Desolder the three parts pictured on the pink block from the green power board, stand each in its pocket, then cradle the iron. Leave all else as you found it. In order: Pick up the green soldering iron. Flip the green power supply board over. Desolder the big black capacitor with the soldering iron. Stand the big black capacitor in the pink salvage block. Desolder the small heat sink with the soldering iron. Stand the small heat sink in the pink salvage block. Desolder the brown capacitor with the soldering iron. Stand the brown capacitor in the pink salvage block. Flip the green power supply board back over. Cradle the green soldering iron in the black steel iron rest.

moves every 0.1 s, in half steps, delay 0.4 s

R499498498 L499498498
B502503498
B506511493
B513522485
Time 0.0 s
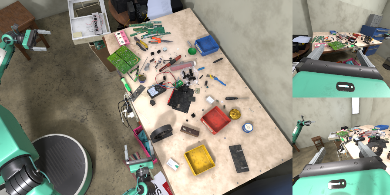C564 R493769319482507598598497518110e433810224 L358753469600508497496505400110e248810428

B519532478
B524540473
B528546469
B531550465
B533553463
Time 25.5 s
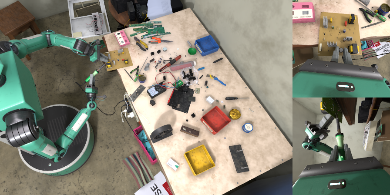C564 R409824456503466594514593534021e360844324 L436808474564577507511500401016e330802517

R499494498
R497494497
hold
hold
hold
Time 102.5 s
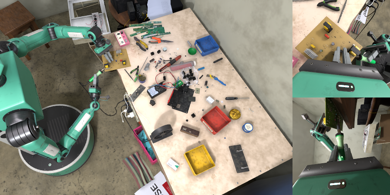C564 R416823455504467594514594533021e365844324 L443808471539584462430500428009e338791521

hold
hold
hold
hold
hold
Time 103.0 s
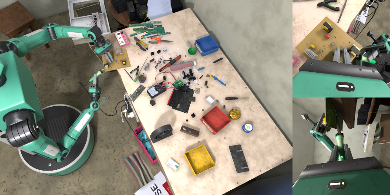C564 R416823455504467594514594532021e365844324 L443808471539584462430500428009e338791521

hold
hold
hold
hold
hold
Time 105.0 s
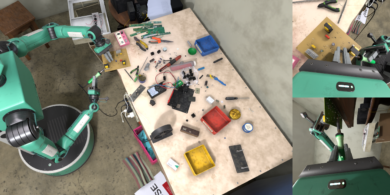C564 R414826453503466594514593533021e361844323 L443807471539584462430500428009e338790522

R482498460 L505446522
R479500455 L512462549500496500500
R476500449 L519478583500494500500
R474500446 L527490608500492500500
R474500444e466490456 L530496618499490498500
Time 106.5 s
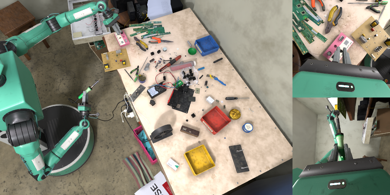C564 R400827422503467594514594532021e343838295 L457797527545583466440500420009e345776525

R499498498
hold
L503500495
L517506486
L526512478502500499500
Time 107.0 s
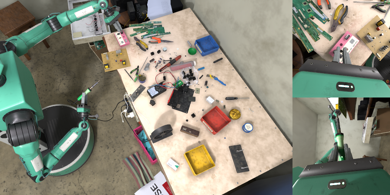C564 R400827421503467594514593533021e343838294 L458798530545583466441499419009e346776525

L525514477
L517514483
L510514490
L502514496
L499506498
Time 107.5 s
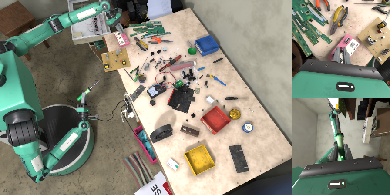C564 R400827421503467594514594533021e343838294 L462800527545583467441500419009e349776524

L499500498
hold
hold
L499498498
L499500498500498500500
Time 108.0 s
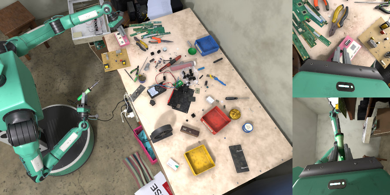C564 R399827421503467594514593533021e343838294 L464803525545583467441500419009e350778522

L499502496
L499502496
L499502498
L499504498
L499506498
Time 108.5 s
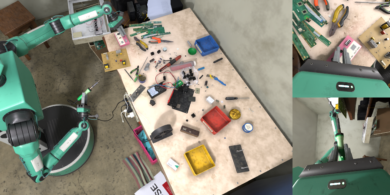C564 R399827421503467594514593533021e343838294 L464804525545583467441500419009e350778522

L499506498
L499504498
L500504497
L500502497
L499500498
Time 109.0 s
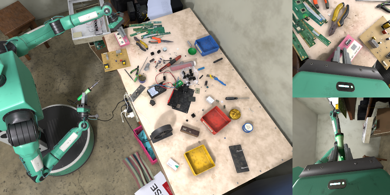C564 R399827421503467594514593533021e343838294 L464806525545583467442500419009e350779522

hold
hold
L499500498500500500510
hold
hold
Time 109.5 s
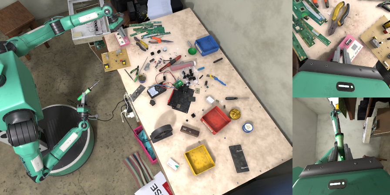C564 R399827421503467594514593533021e343838294 L464807525546583467441500419009e350779522

hold
L496492498
L491472502
L481450503499498498500
L467444491496494493500e463504515
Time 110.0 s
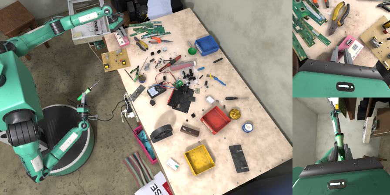C564 R399827421503467594514593533021e343838294 L464807525546583467442500419019e350779522

L453450474496488485500
L437456459493482479500
L426456445491478476503
L419456440490476472500
L418458438490476472500
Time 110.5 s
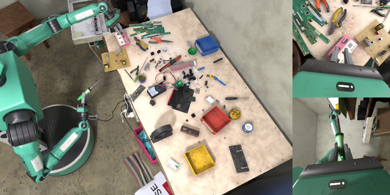C564 R399827421503467594514593533021e343838294 L458797524550580467444501417019e345778524

L418458438488476473500
L419456440490476472500
L418456438490476472500
L419458440490478475500e395478496
L426462445491480476500e414478491
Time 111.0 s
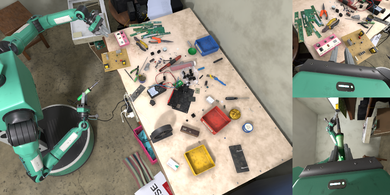C564 R399827421503467594514593533021e343838294 L435785508576561477468504405022e307783531

L438468453492484478500
L452474464493488482500
L468482477495492488500
L485492489
L496496495500498500500
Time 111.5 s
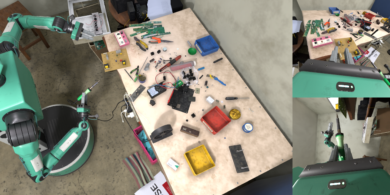C564 R399827421503467594514593533021e343838294 L414775493592539490489502401022e280776529

hold
hold
hold
hold
L500500497
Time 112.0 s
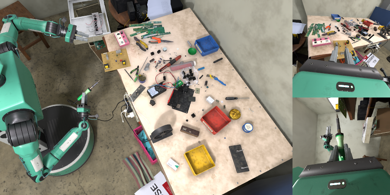C564 R400827421503467594514594532021e343838294 L410772490594534494493500400022e275777528

hold
L499500498
hold
hold
L502514496482498500500
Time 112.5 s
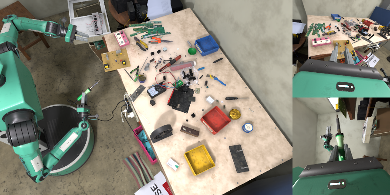C564 R399827421503467594514593533021e343838294 L410773490594534494493500400022e276778528

L505534493460498499500e489538481
L508548494446496498500e487552472
L508552494439494499500e486562465
L506554492436494498500e485562460
L508554494436494498500e488556461
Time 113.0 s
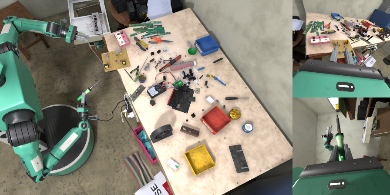C564 R399827421503467594514594532021e343838294 L411777490594533489494485401022e274782526

L508556494436494498500e489550462
L508556494436494498500e490540466
L509556495436494498500
L509554495436494498500
L507554496436494498500e499542464
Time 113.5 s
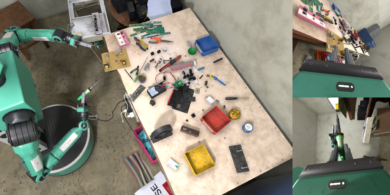C564 R399827421503467594514594532021e343838294 L413791489595523479498436424022e271795517

L509552498439494499500e502578431
L515540496452496498500e511578429
L519526492467498498500e522554451
L525514492480498501500e525530477
L528508493488498502500e529514497
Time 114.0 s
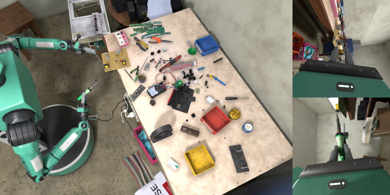C564 R399827421503467594514594532021e343838294 L416808488597504475500402481022e270811504

L531502490e531504513
L535500489e536498522
L535496489e538494523
L531496490e532494520
L517498496e520496512
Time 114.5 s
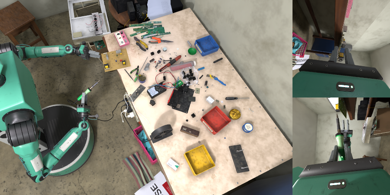C564 R399827421503467594514593533021e343838294 L423812486597500477500400500022e277819498

L504498499500500500478e507498505
Le501498502
hold
hold
hold
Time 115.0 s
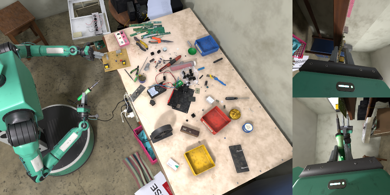C564 R400827421503467594514593533021e343838294 L430812485597500477500400499021e284818502

hold
hold
hold
L499494496
hold
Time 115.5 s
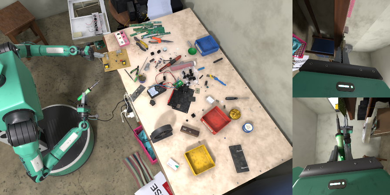C564 R399827421503467594514593533021e343838294 L430812485597500477500400500002e284818502

L500494497
hold
hold
R498486491498494494500 L499466496504502499500e506492511
R497470484494490487500 L501434494514504501500e512496508
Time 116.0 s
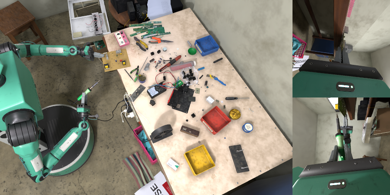C564 R399827421503467594514593533021e343838294 L430812484597501477500400499002e284817503

R498460478492486481500 L505412493533506509500e531504506
R497456474491484479500 L508404491551506515500e549488527
R497454474489482478500 L509398495561510517500e562450563
R497452474488482476500 L505400496562516519500
R497454474489482478500 L503406497559520521500
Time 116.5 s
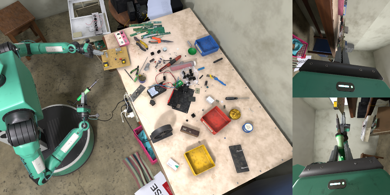C564 R399822418494471595520593530021e352837288 L430801484596508474504401486002e287817505

R497456474491484479500 L503408497556520524500e597426557
R500458472489484478500 L502412496555524522500e603434539
R503458469489482478500 L502418496555530519500e598422533
R506460469489482478500 L503428497555534517500
R506460469491482476500 L505438496554538515500
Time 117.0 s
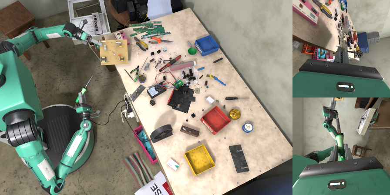C564 R399810411473485595536590524021e375829275 L432776484587544475517428432002e308797523

R507462468491482476500 L505450496553540511500
R510464465489484478500 L505460496551544505500
R512466464489484478500 L506474498548548499500
R515468462489482478500 L507486496545550491500
R518468462489482478500 L510500497543550483500
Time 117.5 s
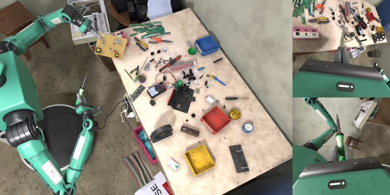C564 R401799403456503590551583522021e395818267 L433758483569570480496475403002e331776530

R519470461489484478500 L512508495542548476500
R519472461489484478500 L512520495540546467500
R521472459489482478500 L512528495539542460500
R522472461488482479500 L513538497538538455500
R524472460488484479500 L513544497537536454500
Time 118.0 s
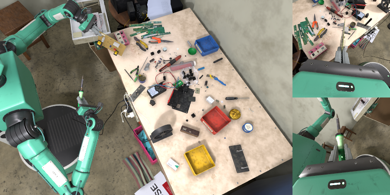C564 R406791392446523581565573523021e409805263 L436757482567572480453521414002e334771531

R524472460489484478500 L512552495537532451500
R524474460489484478500 L512558495538526448500
R523474462491484479500 L512566495538522445500
R520476465490486482500 L512570495537520444500
R515482472493488485500 L509576495538516445500
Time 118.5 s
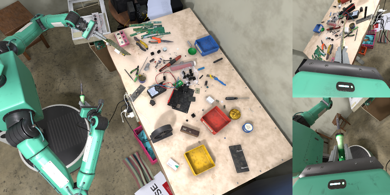C564 R413783381441543568575561527021e419793261 L441768481585547475447569450002e318782530

R512486480495492488500 L507580496539512447500
R507492489496496495500 L506576495537508454500
R500496497499498498500 L505566496533504462500
L502552496521502475500
L500538497508500488500
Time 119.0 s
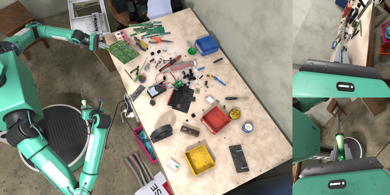C564 R418778373441557558580551532021e424786261 L444786480595513470482597484002e305793526

L499530498505500496500
L500528500
R499498498 L500516500
hold
hold
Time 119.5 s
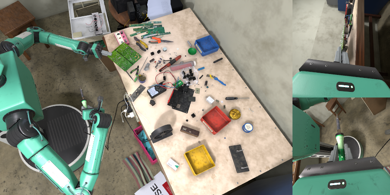C564 R418778373441558556580550533021e425785262 L445803480595496468506600506002e303800522

hold
hold
hold
L497498500
hold
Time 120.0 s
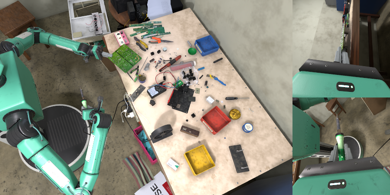C564 R418778373441558556580550533021e425785262 L445806480595496468506600506002e304800522

hold
hold
hold
L498498501
L498502501
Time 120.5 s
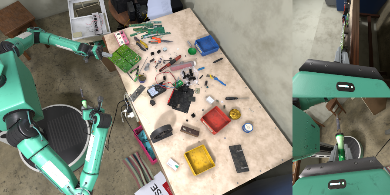C564 R418778373441558556580550533021e425785262 L445806480595496468506600506002e303800522

L499506498
L497506497
L499496498
hold
hold
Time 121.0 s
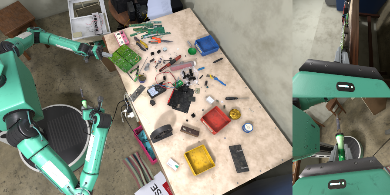C564 R418778373441558556580550533021e425785262 L445807480595496468506600506002e303800522

hold
hold
hold
hold
hold
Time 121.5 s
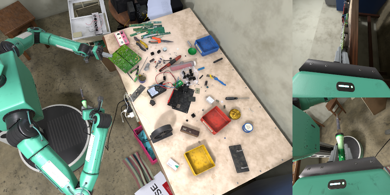C564 R419778373441558556580550533021e425785262 L445807480595496468506600506002e304800522

L497498500500500500520
hold
hold
hold
L494500499
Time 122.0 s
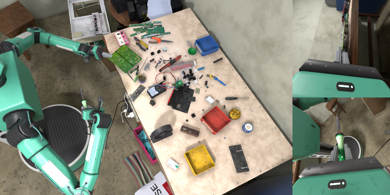C564 R418778373441558556580550533021e425785262 L445807480595496468506600506012e304800522

L474500506
L453498515
L444492520496500501500
L444482518488500505500
L455456514471498511500
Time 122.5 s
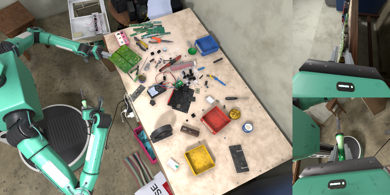C564 R419778373441558556580550533021e425785262 L444807480594496467506600506022e303800522

L469430510456498519500
L479422507445498525500
L482424507439496527500
L485436504436496527500
L487446503436498527500e494528484
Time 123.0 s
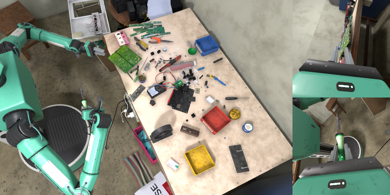C564 R418778373441558556580550533021e425785262 L431801485595498469499599490022e290793525

L488450502436498527500e503528485
L490452500438496525500e507528484
L490452500438496525500
L490454503438496525500
L491456502442496524500
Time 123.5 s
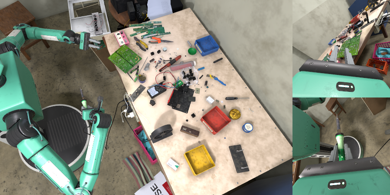C564 R418778373441558556580550533021e425785262 L427783486595505471476574437022e285794523

L490458500447498523500
L492468499457498517500
L494478499471498511500
L497488500487500506500
hold
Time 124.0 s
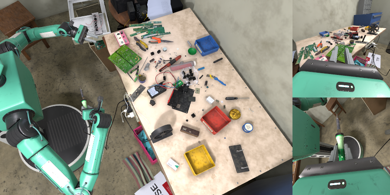C564 R418778373441558556580550533021e425785262 L424770487594513469467515407022e289800520

L497498500500500500500
L497498500
hold
B499497501
B499491504
